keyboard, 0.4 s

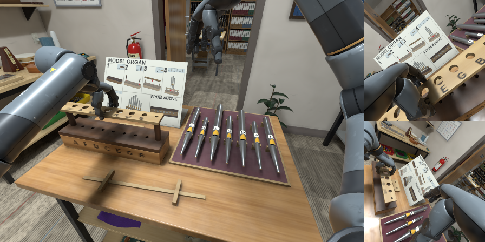R 55 95 459, 1 100 0, -42 0 91, 96, tips 17 -13 122, 29 106 123, 6 107 125, -18 107 121. L -261 306 542, -1 100 2, -25 2 -97, 50, tips 17 -13 123, 27 -80 125, 6 -79 125, -14 -43 57. Base. Head -25 33. Camera 475, 0 54 84, 100 0 0

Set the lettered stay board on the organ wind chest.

L> r7 w1 x15 thumb -2 0 1
